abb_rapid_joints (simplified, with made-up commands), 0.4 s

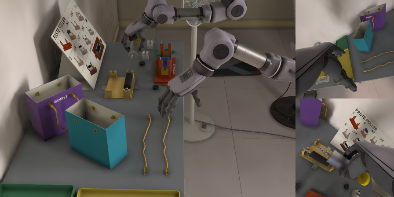R joints -8 3 103 -9 -60 19, 439 -317 159, 0 -1 -100, 96 -27 0, 36, tips 15 22 124, 23 73 125, 5 73 125, -12 43 56, -28 40 50. L joints -12 18 131 12 -81 12, 400 321 287, 0 0 -100, -100 0 0, 96, tips 15 12 123, 26 -105 124, 5 -106 125, -16 -106 122, -40 -102 103. Torso joints 663. Base. Camera 673 1323 1041, -14 -81 -57, -98 19 -3
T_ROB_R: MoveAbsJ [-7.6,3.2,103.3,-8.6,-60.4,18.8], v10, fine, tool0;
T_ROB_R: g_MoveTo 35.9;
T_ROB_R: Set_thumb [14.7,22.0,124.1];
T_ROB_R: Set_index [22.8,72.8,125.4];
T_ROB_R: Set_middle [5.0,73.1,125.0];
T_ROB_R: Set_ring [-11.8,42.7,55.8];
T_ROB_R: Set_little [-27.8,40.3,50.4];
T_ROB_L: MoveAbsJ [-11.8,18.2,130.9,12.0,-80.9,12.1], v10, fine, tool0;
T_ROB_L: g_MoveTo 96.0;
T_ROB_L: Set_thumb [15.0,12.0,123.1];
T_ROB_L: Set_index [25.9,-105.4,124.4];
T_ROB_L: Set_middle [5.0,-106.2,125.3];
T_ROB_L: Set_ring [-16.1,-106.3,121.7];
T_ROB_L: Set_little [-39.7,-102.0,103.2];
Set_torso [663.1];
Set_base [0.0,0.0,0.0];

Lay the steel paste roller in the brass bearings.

T_ROB_R: MoveAbsJ [-23.0,10.3,115.2,-5.0,-57.3,23.4], v300, fine, tool0;
T_ROB_R: g_MoveTo 21.0;
T_ROB_R: Set_thumb [18.8,55.9,112.0];
T_ROB_R: Set_index [20.8,54.2,120.4];
T_ROB_R: Set_middle [5.0,55.4,118.9];
T_ROB_R: Set_ring [-11.6,42.7,55.7];
T_ROB_R: Set_little [-27.5,40.0,50.6];
T_ROB_L: MoveAbsJ [-11.8,18.1,130.9,11.9,-80.9,12.0], v10, fine, tool0;
Set_base [0.2,0.1,0.0];
